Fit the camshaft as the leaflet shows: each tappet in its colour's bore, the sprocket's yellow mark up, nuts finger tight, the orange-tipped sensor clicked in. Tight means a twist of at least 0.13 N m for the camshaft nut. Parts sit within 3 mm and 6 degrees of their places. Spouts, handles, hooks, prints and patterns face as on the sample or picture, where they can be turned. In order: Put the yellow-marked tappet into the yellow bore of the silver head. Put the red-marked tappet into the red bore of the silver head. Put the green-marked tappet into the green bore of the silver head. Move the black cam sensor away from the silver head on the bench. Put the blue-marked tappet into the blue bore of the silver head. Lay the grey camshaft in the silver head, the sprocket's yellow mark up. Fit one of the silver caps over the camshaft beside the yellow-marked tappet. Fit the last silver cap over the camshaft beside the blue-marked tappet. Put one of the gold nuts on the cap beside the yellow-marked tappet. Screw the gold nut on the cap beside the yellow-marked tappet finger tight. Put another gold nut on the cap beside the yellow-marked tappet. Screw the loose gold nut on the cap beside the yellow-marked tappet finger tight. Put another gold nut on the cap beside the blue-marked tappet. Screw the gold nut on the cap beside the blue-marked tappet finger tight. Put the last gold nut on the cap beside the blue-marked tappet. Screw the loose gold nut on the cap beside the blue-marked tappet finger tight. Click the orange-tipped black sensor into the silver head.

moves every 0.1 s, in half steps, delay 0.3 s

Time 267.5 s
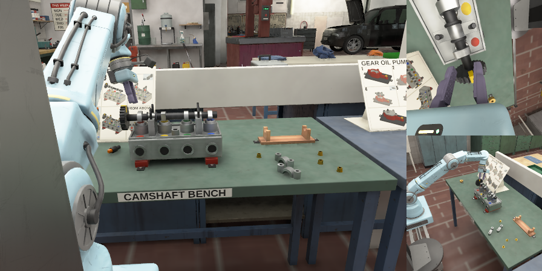C520 R445551470525593473494474404031e447497404

R577502496528576494500
R576500494529578496500e556466474
R575502497527578497500
R575502497524580500500
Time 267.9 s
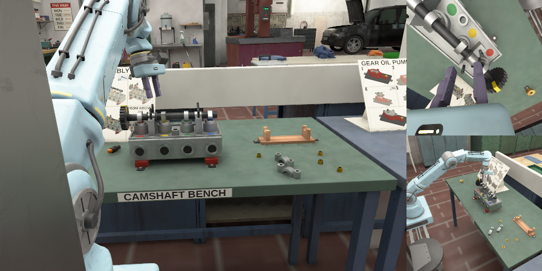C520 R461550470519596481445495417031e457489399

R574502495522580501500
R576502494521580503500
R577502496520580504500
R575506497519580507500
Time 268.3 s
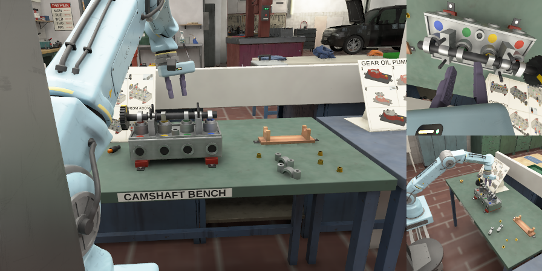C520 R477550468512599491408508463031e468483394

R572512498518578510500
R577518496516580510500
R577528496514580511500
R577538496513580514500
